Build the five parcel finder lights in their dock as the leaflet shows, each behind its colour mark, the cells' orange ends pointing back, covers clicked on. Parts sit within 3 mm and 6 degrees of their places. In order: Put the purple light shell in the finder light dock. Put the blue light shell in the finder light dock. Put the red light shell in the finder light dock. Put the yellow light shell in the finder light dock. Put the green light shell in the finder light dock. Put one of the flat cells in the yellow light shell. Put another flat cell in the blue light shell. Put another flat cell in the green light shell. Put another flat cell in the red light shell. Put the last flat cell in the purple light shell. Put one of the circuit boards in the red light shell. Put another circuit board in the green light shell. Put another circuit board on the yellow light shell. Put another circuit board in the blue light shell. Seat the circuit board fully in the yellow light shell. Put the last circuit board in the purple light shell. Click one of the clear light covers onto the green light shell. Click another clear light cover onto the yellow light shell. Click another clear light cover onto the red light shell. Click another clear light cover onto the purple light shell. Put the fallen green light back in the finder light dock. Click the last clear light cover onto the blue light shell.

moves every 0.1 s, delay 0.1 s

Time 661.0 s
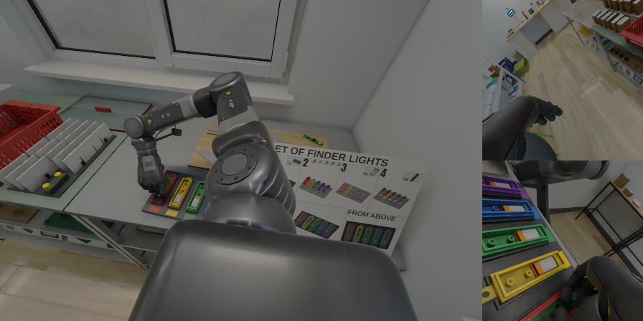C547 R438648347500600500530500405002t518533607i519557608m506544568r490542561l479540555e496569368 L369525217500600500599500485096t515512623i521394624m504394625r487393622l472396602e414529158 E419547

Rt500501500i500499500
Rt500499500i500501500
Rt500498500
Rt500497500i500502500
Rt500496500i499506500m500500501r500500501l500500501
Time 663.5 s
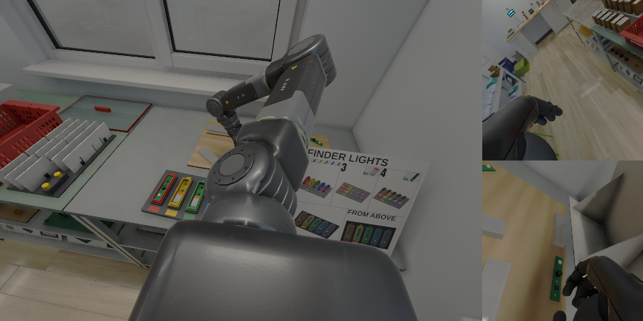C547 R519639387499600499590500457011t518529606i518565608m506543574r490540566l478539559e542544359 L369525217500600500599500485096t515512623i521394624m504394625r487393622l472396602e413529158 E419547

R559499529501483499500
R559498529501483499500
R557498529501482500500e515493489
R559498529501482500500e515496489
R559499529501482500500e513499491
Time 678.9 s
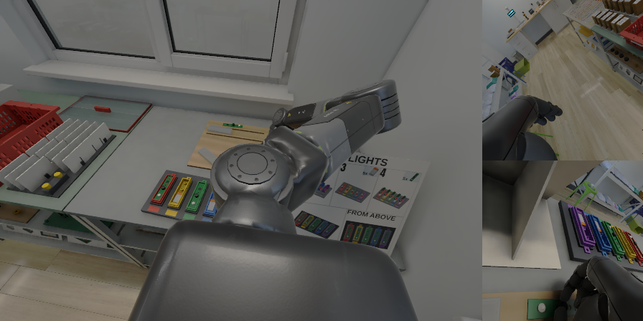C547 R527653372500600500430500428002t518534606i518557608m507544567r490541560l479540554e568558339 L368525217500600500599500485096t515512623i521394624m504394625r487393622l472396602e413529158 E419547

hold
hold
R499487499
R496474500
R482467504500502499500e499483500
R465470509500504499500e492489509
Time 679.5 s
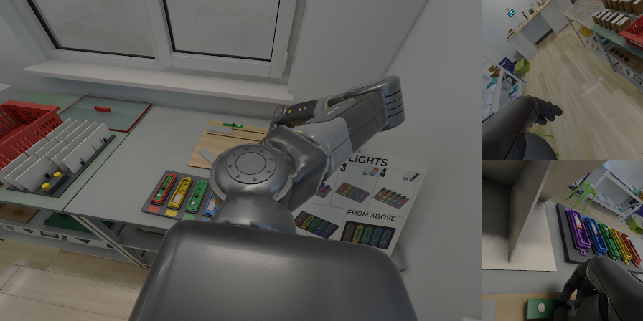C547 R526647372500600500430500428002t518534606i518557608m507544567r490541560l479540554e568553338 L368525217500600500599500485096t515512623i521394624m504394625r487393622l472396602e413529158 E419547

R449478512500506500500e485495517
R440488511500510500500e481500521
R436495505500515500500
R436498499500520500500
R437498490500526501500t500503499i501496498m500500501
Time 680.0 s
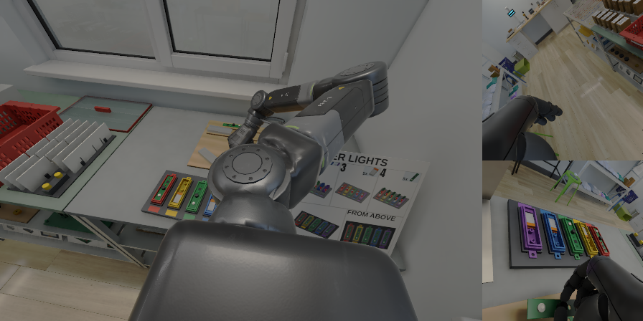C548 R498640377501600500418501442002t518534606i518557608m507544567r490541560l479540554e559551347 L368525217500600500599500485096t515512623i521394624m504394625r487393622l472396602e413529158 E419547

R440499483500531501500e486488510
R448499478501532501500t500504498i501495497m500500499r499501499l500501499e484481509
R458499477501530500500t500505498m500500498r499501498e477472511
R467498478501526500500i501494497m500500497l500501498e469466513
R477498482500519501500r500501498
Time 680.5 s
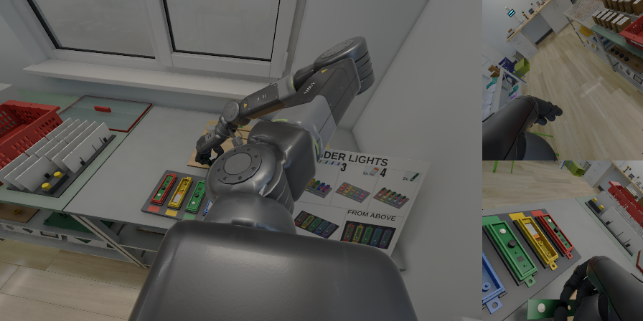C547 R472639369501600500401501490002t518534607i518557608m507544566r490542559l479541554e548538354 L369525217500600500599500485096t515512623i521394624m504394625r487393622l472396602e413529158 E419547

R485498486500514502500m500501498r500501498
R488499488500511501500t500503498i500496498
R489499488500511500500m500500501r500500501l500500501
R489499488500511500500i501497498m500499503r500499502
R489500488501511500500l501499502e465486505
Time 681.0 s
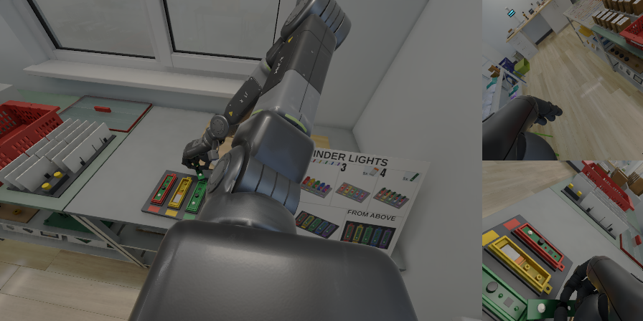C547 R464639362500600499401500514002t518534607i518557608m507545565r490542558l478541553e527524358 L369525217500600500599500485096t515512623i521394624m504394625r487393622l472396602e413529158 E419547

R486499484501515501500m500500502r500499502
R482499477500521501500
R479500471500526500500
R480502469500528499500
R483504471500527499500i500496498
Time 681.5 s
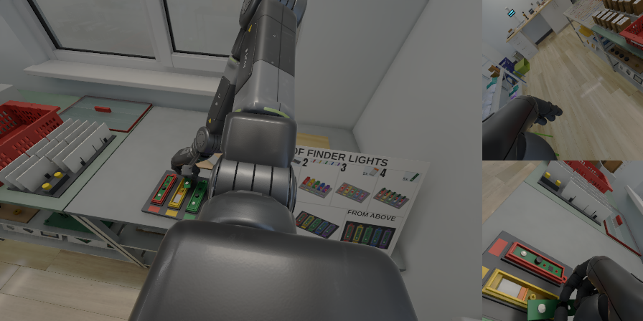C547 R454640350499600500414499552002t518534606i519557608m507544567r490541560l479540554e509525362 L369525217500600500599500485096t515512623i521394624m504394625r487393622l472396602e414529158 E419547

R490509479500519499500t500503499i500495498r500501499
R496514489500510500500t501504498m500500499l500500499
R499511496i501495497m500500498r500501498l500501499
Rt500503499i501496498
Rm499500500r499500500
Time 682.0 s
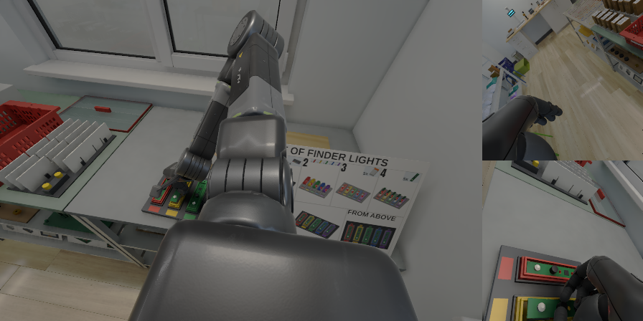C548 R452645344500600500425500566002t518534607i518557608m507544565r490542559l479541553e508540367 L369525217500600500599500485096t515512623i521394624m504394625r487393622l472396602e413529158 E419547

Rm500500502r500499501l500499501
hold
R500499499500499500500r500500501
R500501499500497500500
R500501498501496500500
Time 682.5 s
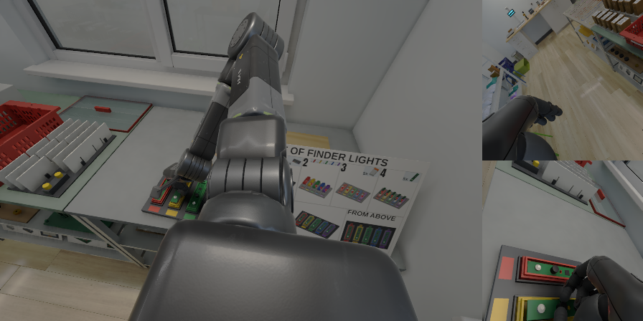C547 R452645344500600500425500566002t518533607i519557609m507544567r490541560l478540554e509540367 L369525217500600500599500485096t515512623i521394624m504394625r487393622l472396602e413529158 E419547

hold
R500501498
R500503499
R500505499
R500504499
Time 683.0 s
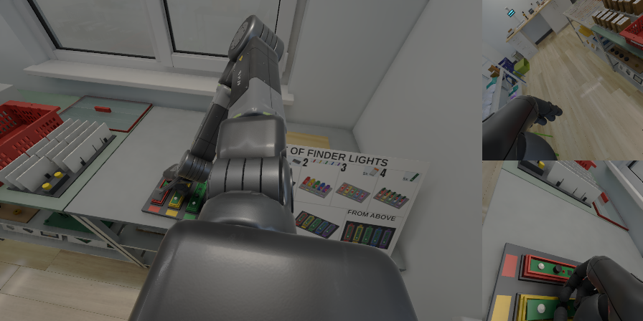C547 R452646344500600501423500563002t518533607i519557609m507544567r490541560l478540554e509542368 L369525217500600500599500485096t515512623i521394624m504394625r487393622l472396602e413529158 E419547

R500503499
R500503500
R501503500
hold
Rt501504498i501495497m500500499r500500499l501501499
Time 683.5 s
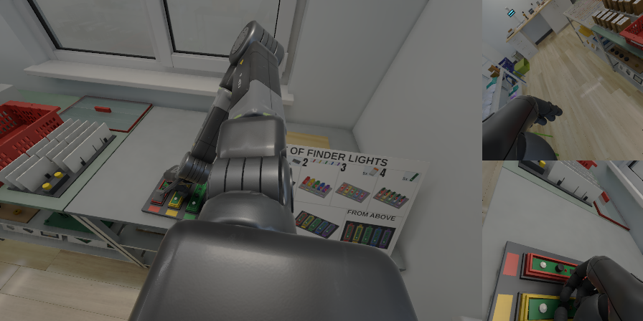C547 R451647344500600501422499563002t517533607i519557608m507544567r490541560l478540554e509543368 L369525217500600500599500485096t515512623i521394624m504394625r487393622l472396602e413529158 E419547

Rt501505498m500500498r500501498
Rl500501498
Rm500500498r500501498
R500498499
R500496499m500500498
R500493500t500504498
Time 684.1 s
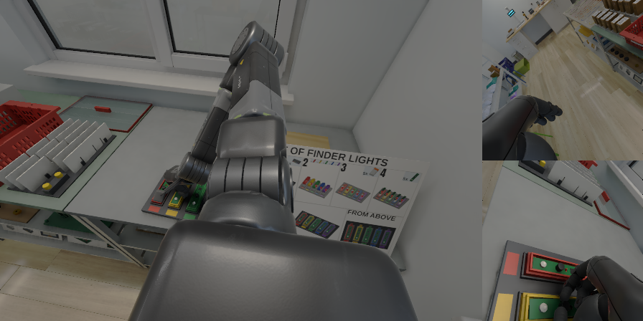C547 R451647344500600500423500563002t518534607i519557608m507544564r490543557l478541552e509543368 L369525217500600500599500485096t515512623i521394624m504394625r487393622l472396602e413529158 E419547

R501492499m499500500
R500493499
R500495499t500502499i500496498m500500502r500500501l501500501
Rm500500502r500499502
Rt500503499m500500503l501499502
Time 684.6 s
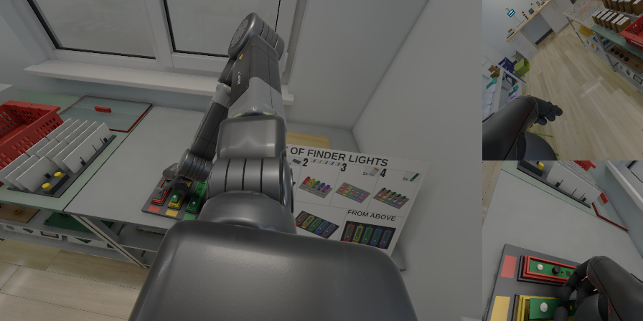C547 R452645344500600501423499563002t518534607i518557609m506544565r490542558l479541553e509540367 L369525217500600500599500485096t515512623i521394624m504394625r487393622l472396602e414529158 E419547

hold
hold
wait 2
R501498499
hold
hold
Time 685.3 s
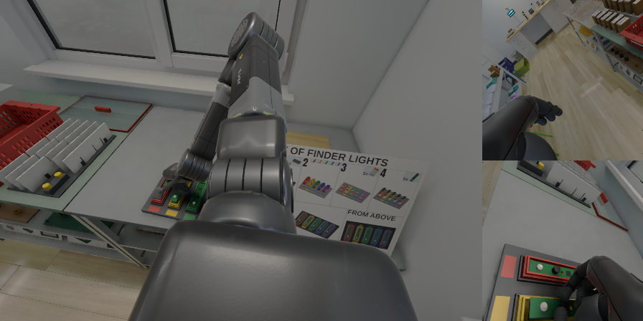C547 R452645344500600500423500563002t518534607i518557609m506544567r490542559l479540554e509539367 L369525217500600500599500485096t515512623i521394624m504394625r487393622l472396602e413529158 E419547

R500499499
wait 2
R500500498
R500502497499500500500
R500504497
R500505498
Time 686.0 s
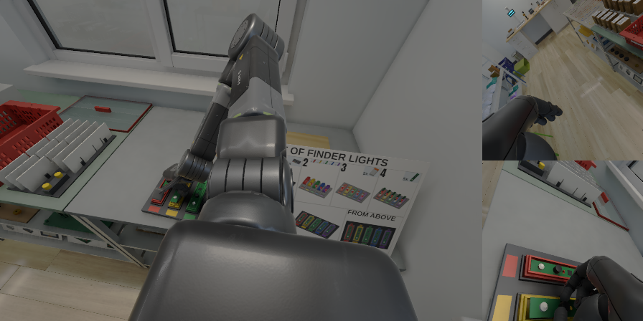C547 R452646343500600500423500563002t518534607i518557609m506544567r490542559l479540554e509541367 L369525217500600500599500485096t515512623i521394624m504394625r487393622l472396602e413529158 E419547

R500505499
R500505499
R500503499
R500502499
hold
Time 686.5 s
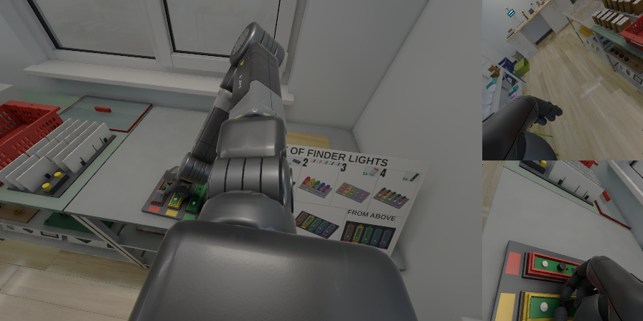C547 R451648343500600500423500563002t518533607i518557608m506544567r490542559l479540554e509544368 L368525217500600500599500485096t515512623i521394624m504394625r487393622l472396602e413529158 E419547

Rr500500501
Ri501495498
Rt500504498m500500499r500500499l500500499
Rm500500498r500501498l500501499
Rt500502499i500497499m500500499r500500499l500500499
Rt500500501i499500500m500500501r500500501l500500501
Rt500499500i500501500
Rt500498500i500502500
Rt500497500i500503500
Rt500496501i499504501
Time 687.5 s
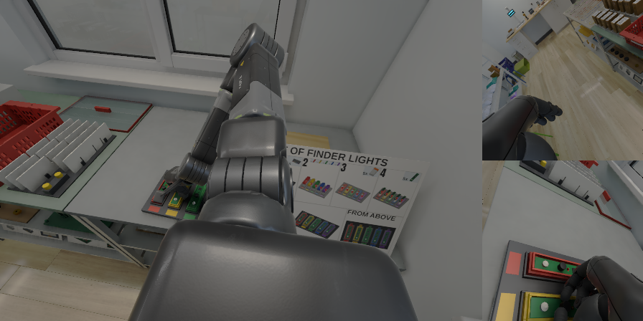C547 R451648343500600500423500563004t518532606i519558607m506544567r490542560l478540554e510544368 L369525217500600500599500485096t515512623i521394624m504394625r487393622l472396602e413529158 E419547

R501500500t500495501i499505501
Rt500495501i499504501
Rt500495501i499504500
Rt500497501
R500493499t500497501i500503500m500499503r500499503l500500502
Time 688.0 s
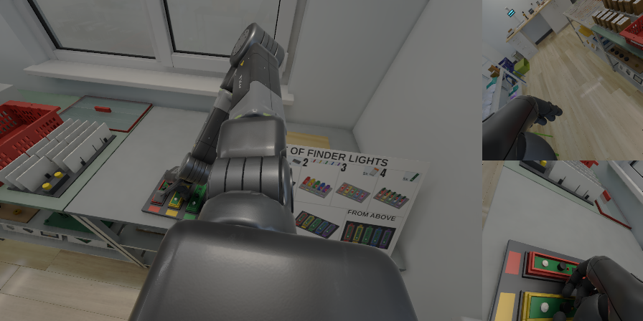C547 R452648343500600499423500563013t518527606i518564608m506544567r490542560l478540554e510544368 L369525217500600500599500485096t515512623i521394624m504394625r487393622l472396602e413529158 E419547

R500480499i500501500m500499505r500498503
R500474510501501500500t500501500m500500505r500498503
R499479530500504500500t500503500m500500504r500500502l500500502
R501488549500507500500t500503499r500500502
R506495559500509500500r500500502
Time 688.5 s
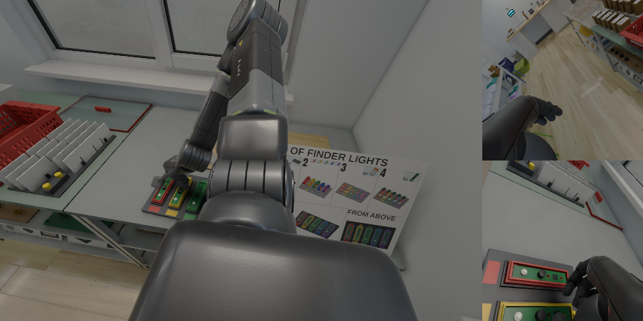C547 R452640355500600500426500567012t518527607i517566608m506543573r490540564l478540558e509528364 L369525217500600500599500485096t515512623i521394624m504394625r487393622l472396602e414529158 E419547

R515498560500510500500r500500502e505481491
R524498557500511500500t500501500l501499502
R535498551501512500500
R545498542501512500500l500499501
R554500532501511500500
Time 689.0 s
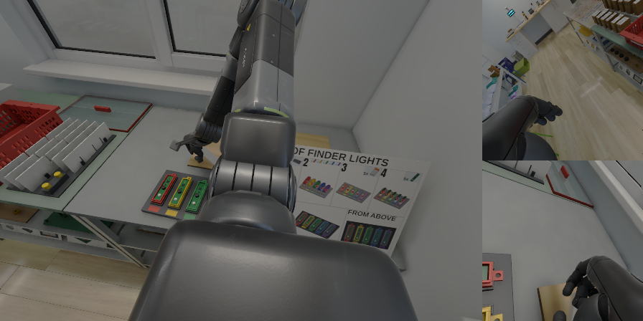C547 R469639384500600500442500582011t518529606i517566608m506543574r490540566l478539560e516521359 L369525217500600500599500485096t515512623i521394624m504394625r487393622l472396602e414529158 E419547

R560501522500510500500e528496493
R558506513500509499500l501500500
R551512507500508499500e528508496
R537517502e527517499
R521520500501503500500e515519504
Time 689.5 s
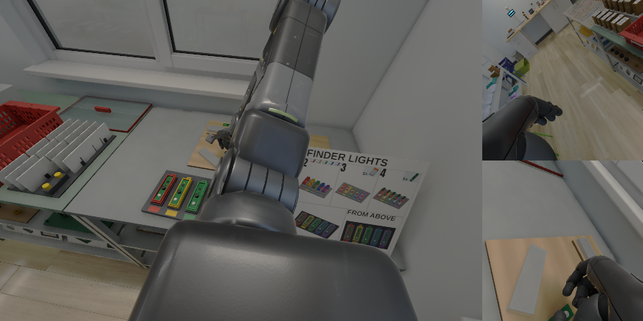C547 R492644389499600499453500588011t518529606i517566608m506543574r490540566l479539559e530524357 L368525217500600500599500485096t515512623i521394624m504394625r487393622l472396602e413529158 E419547

R508516499e501515507
Re498508504
R500501499500500499500
hold
hold
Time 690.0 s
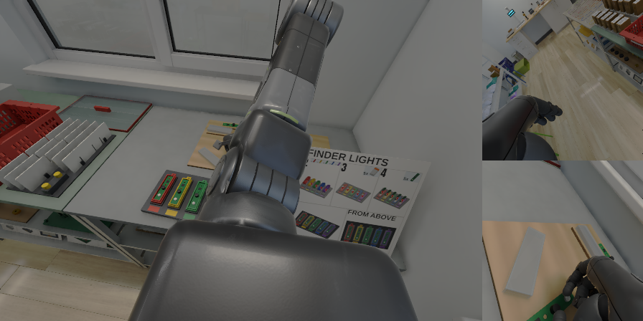C547 R495648389500600500454500589011t518529606i517566608m506543574r490540566l479539559e531527358 L369525216500600500599500485096t515512623i521394624m504394625r487393622l472396602e414529158 E419547

R499503499
R499508500
R499510500
R500508500
R500505499
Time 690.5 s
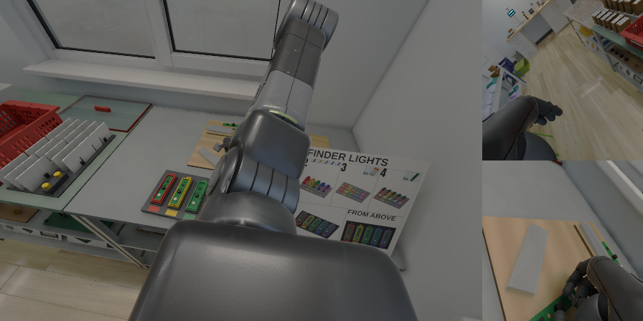C548 R494653389500600500454500589011t518529606i517566608m506543574r490540566l479539559e530531360 L369525217500600500599500485096t515512623i521394624m504394625r487393622l472396602e413529158 E419547

R500502499
hold
hold
Rt500502500i500497500
Rt500505500i501495500
Ri501495500
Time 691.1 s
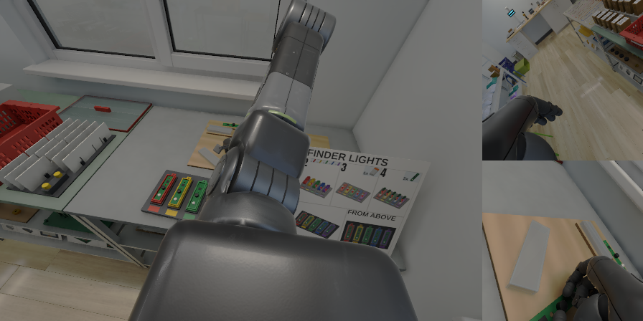C547 R494653389500600500454500589006t518532606i518562608m506543574r490540566l479539559e530531360 L369525217500600500599500485096t515512623i521394624m504394625r487393622l472396602e413529158 E419547

Ri501494500
Ri500495500
Rt500501500i500495500
Rt500498500i500499499
Rt500501499i500497498m500500499r500500498l500500499
Rt501502498i501497497m500500497r500500497l500500497
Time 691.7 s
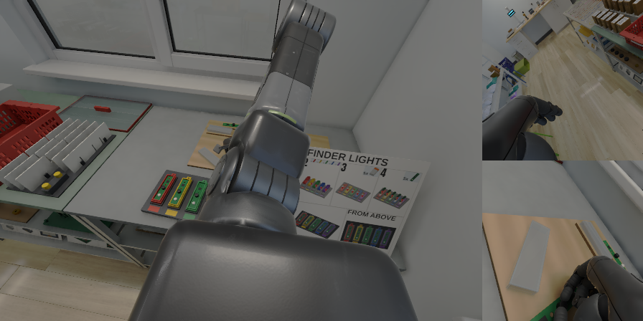C547 R494653389500600500454500589003t518533607i518557608m506543574r490540566l479539559e530531360 L369525217500600500599500485096t515512623i521394624m504394625r487393622l472396602e413529158 E419547

Rt501504498i501496498
Rt500504498m500500497r500500497l501500497
Rt499502499i500497499m500500497r500500497
Rm500500497l500501498
Rm500501498r500501498
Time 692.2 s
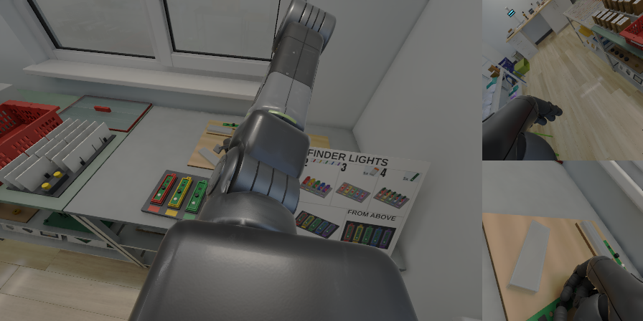C547 R494653389500600500454500589002t518534606i518557608m506543569r491540561l479540555e530531360 L369525217500600500599500485096t515512623i521394624m504394625r487393622l472396602e413529158 E419547

R499492499
R499478499
R489468497500493500500
R472466494500482500500
R456474491500471500500
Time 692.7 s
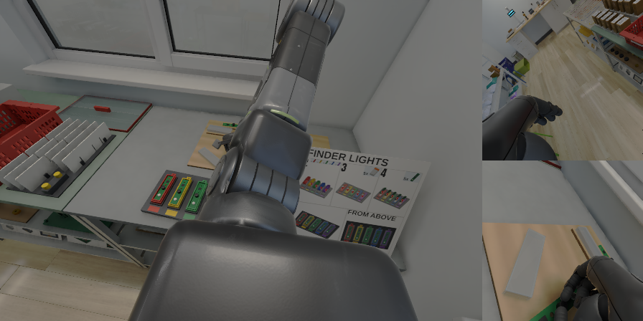C547 R489643388500600500444500583002t518534606i518557608m506544568r491541560l479540554e531523356 L369525216500600500599500485096t515512623i521394624m504394625r487393622l472396602e413529158 E419547

R449486488500465500500
R449495487500462500500
R453498485500461500500
R460498483500460500500i501496498r499501499
R466498482500460501500t500503498i501495498m500500499l500500499
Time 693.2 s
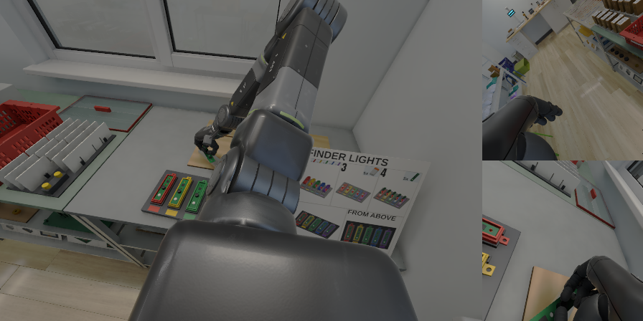C548 R467639382501600500407501537002t518534606i518557608m506544568r491541560l479540554e533529358 L369525217500600500599500485096t515512623i521394624m504394625r487393622l472396602e414529158 E419547

R472498481500461501500t500504498m500500498r499501498
R477499479500461501500m500500497r500501498l500501498
R483499477500461500500i501494497r500501498e499531508
R488499476499461500500
R495499475499461500500m500501499l500500499
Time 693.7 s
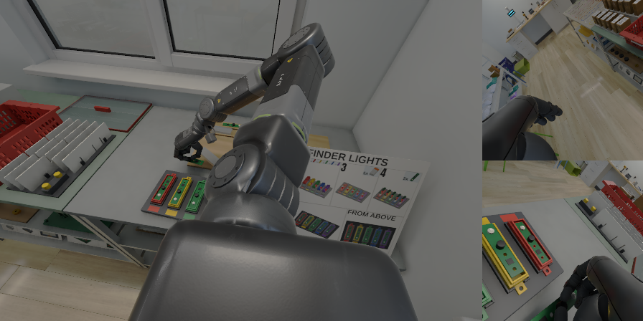C547 R454639371500600500408500462002t518534606i519557609m506544565r490542557l478541552e534546362 L369525217500600500599500485096t515512623i521394624m504394625r487393622l472396602e413529158 E419547

R501499473500460500500
R507498472500461500500
R512499472500461500500
R518499470499461500500
R524499468500461499500
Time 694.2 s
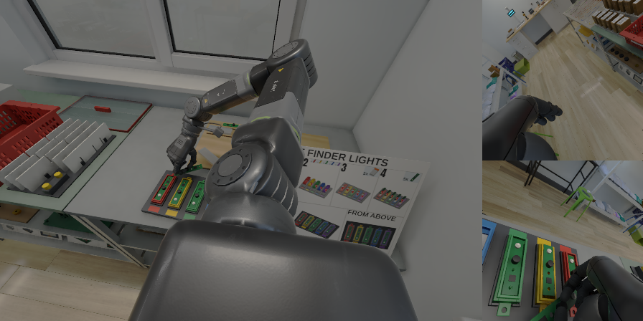C547 R458639359499600501449500414003t518534606i519557609m506545564r490542557l478541552e529550365 L369525217500600500599500485096t515512623i521394624m504394625r487393622l472396602e413529158 E419547

R530499467500461499500e501502500
R536499466500461499500
R539499467500463499500
R541500468500466499500
R533505475499474500500
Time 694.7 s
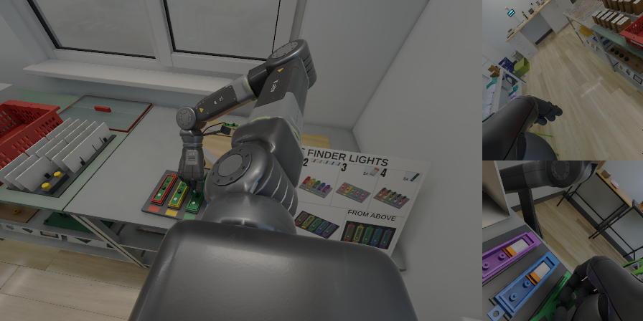C547 R475639342500600501515501401003t518534606i519557609m506545564r490542557l478541552e531548364 L369525217500600500599500485096t515512623i521394624m504394625r487393622l472396602e414529158 E419547

R520513485499485499500
R509515493500494499500
Rt500502499i501496498
Rm500499502r500500501l501500501
Rm500499503r500499502l501499502
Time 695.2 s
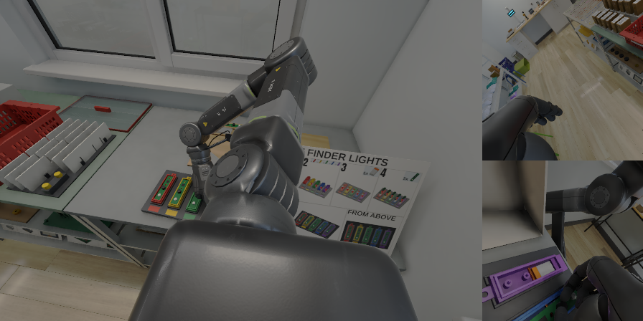C547 R482644337500600500534500406003t518534606i519557609m506545564r490542557l478541552e530549365 L369525217500600500599500485096t515512623i521394624m504394625r487393622l472396602e414529158 E419547

hold
R500499499m500500502r500499502l500499502
R500501499500503500500
R500502499500506500500
hold
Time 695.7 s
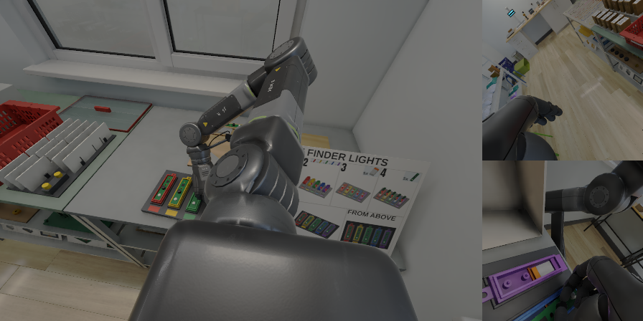C547 R482645337500600500532500405002t518534606i519557609m506544567r490541560l478540554e530549365 L369525217500600500599500485096t515512623i521394624m504394625r487393622l472396602e413529158 E419547

hold
R500502499
R500504499
R500505499
R500505499
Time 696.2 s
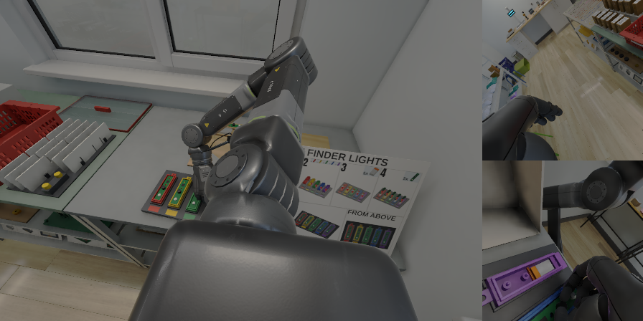C547 R482646337500600500529500404002t518534606i519557609m506544567r490541560l478540555e529549365 L369525217500600500599500485096t515512623i521394624m504394625r487393622l472396602e413529158 E419547

hold
R500501500
R500500500
hold
hold
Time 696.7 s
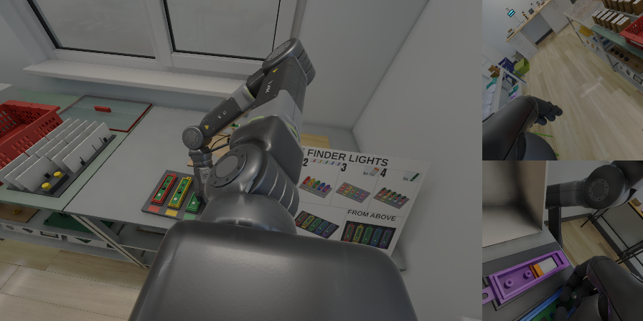C547 R482648337500600500529500404002t518534607i519557609m506544567r490541560l478540555e528550365 L369525217500600500599500485096t515512623i521394624m504394625r487393622l472396602e413529158 E419547

Ri500497498
Rt500501500i500499500
Rt500499500i500501500
Rt500498500
Rt500497500i500502500
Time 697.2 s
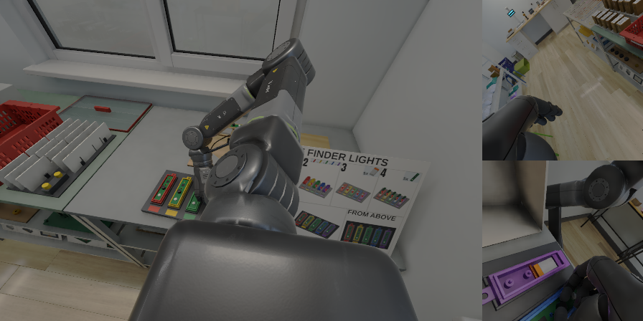C547 R482648337500600500529500404003t518533607i519557609m506544567r490541560l478540555e528549365 L369525217500600500599500485096t515512623i521394624m504394625r487393622l472396602e413529158 E419547

Rt500497500i500503500
Rt500497500i499506500m500499503r500500502l500500502
Rt500499500i499505499m500499505r500500503l501499503
Rm500500505
Rt500501500m500500504r500500502l501499502
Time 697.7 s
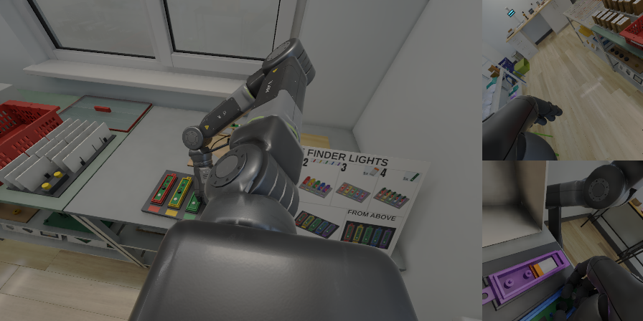C547 R482648337500600500529500404009t518529607i518563608m506543571r490541562l478539557e528549365 L369525217500600500599500485096t515512623i521394624m504394625r487393622l472396602e413529158 E419547

R500497499t500499500i500501500r500500502l500500502
R500488499r500500502
R497478499
R484478502r500499501
R468484506500500501500r500499501
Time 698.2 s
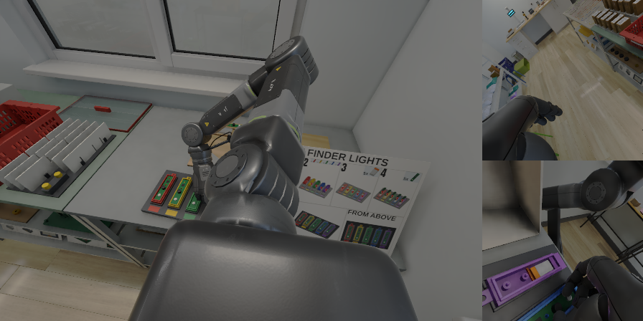C547 R481642337500600500529500404011t518529607i518565608m506543574r490541565l478539559e530548364 L369525217500600500599500485096t515512623i521394624m504394625r487393622l472396602e413529158 E419547

R454492508499499501500
R448497509
R450499509
R459500507500499500500
R472503504
